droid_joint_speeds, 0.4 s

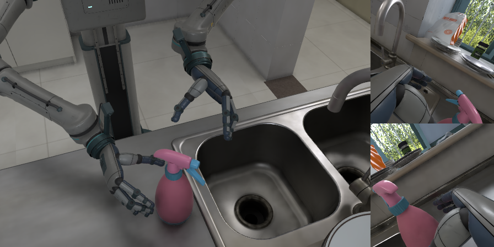R joints 74 37 89 79 -2 23 -28, 746 -37 98, 44 83 -35, 89 -47 0, 93, tips 15 -10 122, 21 103 119, 4 105 123, -13 105 119, -28 102 98. L joints 112 40 62 99 16 55 -32, 716 81 211, 63 -62 -47, -70 -71 -1, 93, tips 15 10 122, 21 -103 119, 4 -105 123, -13 -106 119, -28 -102 98. Torso joints 761. Camera 1151 -126 713, -65 25 -72, 35 94 1

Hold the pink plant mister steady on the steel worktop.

[-0.08, -0.36, 0.06, -0.40, -0.12, -0.04, 0.08, 0.00, 0.000, 0.000, 0.000, 0.000, 0.000, 0.000, 0.000, 0.000, 0.000, 0.000, 0.000, 0.000, 0.000, 0.000, 0.000, 0.00, 0.00, 0.00, 0.00, 0.00, 0.00, 0.00, 0.00, 0.000, 0.000, 0.000, 0.000, 0.000, 0.000, 0.000, 0.000, 0.000, 0.000, 0.000, 0.000, 0.000, 0.000, 0.000, 0.000]
